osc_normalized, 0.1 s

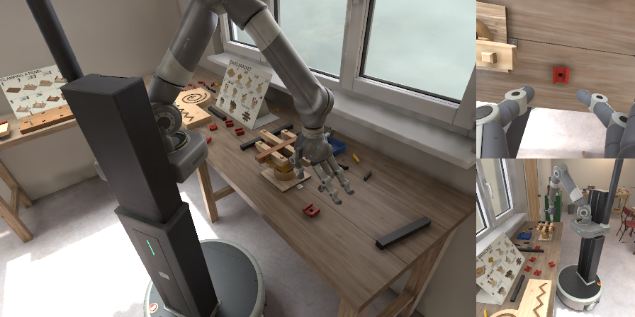R 180 -457 141, -1 -1 -100, -44 -90 2, 65, tips 0 -45 176, 30 123 158, 0 43 178, -30 124 157. Base. Camera -518 -621 754, 69 43 -58, 45 -89 -11

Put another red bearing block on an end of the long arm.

[-0.027, -0.019, -0.112, 0.005, -0.005, 0.002, 0.14, 0.000, 0.000, 0.000, 0.000, 0.000, 0.000, 0.000, 0.000, 0.000, 0.000, 0.000, 0.000, 0.000, 0.000, 0.000]
